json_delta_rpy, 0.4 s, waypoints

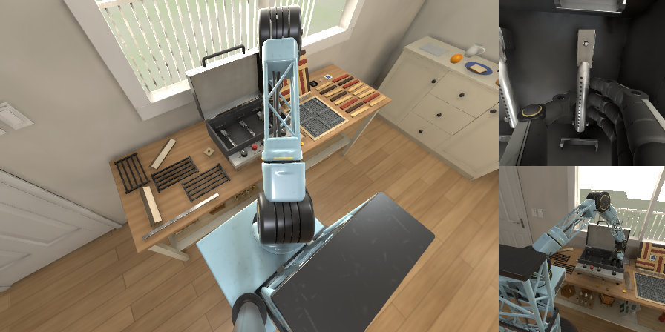R 628 -467 93, 0 0 -100, -4 -100 0, 19, tips 0 -21 175, 30 21 178, 0 21 177, -30 21 178. Base. Camera -5 162 955, 42 -32 -85, -60 -80 0

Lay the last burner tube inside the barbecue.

{"arm": {"position": {"x": 0.4, "y": 0.7, "z": -0.2}, "rotation": {"roll": -1.7, "pitch": 0.3, "yaw": 0.0}, "grip": 0.13, "thumb": {"thumb_x": 0.0, "thumb_y": -1.0, "thumb_z": 0.0}, "index": {"index_x": 0.0, "index_y": 1.0, "index_z": 0.0}, "middle": {"middle_x": 0.0, "middle_y": 1.1, "middle_z": 0.1}, "ring": {"ring_x": 0.0, "ring_y": 1.0, "ring_z": 0.0}}, "base": {"forward": -0.1, "left": 0.0, "turn_left": 0.0}}
